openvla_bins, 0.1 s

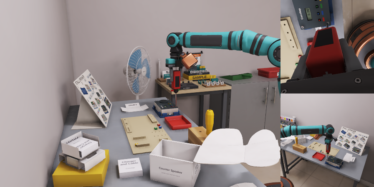R 209 -86 1415, 3 97 25, 96 -10 25, 42. Camera 515, -4 -97 -26

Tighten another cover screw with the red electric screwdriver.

127 120 127 128 128 128 74
